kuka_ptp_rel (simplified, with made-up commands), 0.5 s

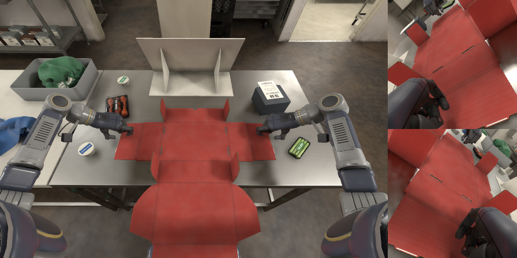R joints 61 48 -59 67 83 -92 -86, 477 -300 11, 2 11 -99, 17 98 11, 29, tips 16 17 107, 16 77 108, 6 44 74, -10 40 66, -21 39 59. L joints 64 53 -71 67 92 -86 -85, 478 294 11, 2 -11 -99, -17 98 -11, 28, tips 16 -17 107, 16 -76 107, 6 -44 74, -10 -40 66, -21 -39 60. Torso joints 515. Base. Head 0 55. Camera 105 0 605, 57 0 -82, 0 -100 0

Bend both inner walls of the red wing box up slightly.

R: PTP_REL {A1 -0.26, A2 -1.17, A3 -0.38, A4 -0.57, A5 -0.82, A6 1.06, A7 -0.86}
L: PTP_REL {A1 -0.42, A2 -1.38, A3 -0.46, A4 -0.24, A5 -0.99, A6 1.20, A7 -0.40}
L: GRIP(27.7)
